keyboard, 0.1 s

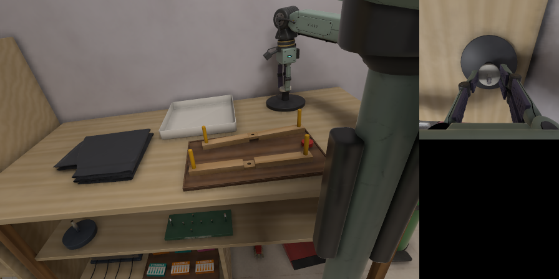R 265 329 922, 0 100 0, -4 0 100, 42. Base. Camera 417, -8 51 86, 99 15 0

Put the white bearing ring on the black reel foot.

> x10
